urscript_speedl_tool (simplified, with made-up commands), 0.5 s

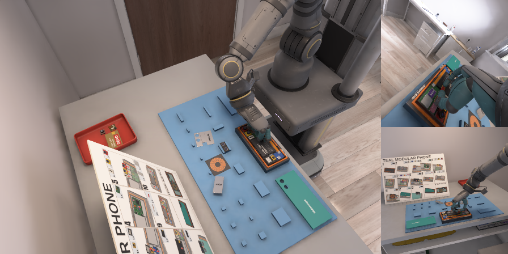R 164 640 422, 13 99 -3, 50 -9 -86, 6, tips 14 26 89, 15 52 91, 6 37 53. Base. Camera 1490, -3 81 59, 100 4 0

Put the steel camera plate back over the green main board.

speedl(in_tool([-0.010, -0.005, -0.047, -0.02, -0.02, 0.35]), a=5)
rq_move(154)
set_thumb([-0.004, -0.034, 0.006])
set_index([-0.005, 0.035, 0.002])
set_middle([0.000, -0.003, 0.015])
set_base([0.000, 0.000, 0.000])
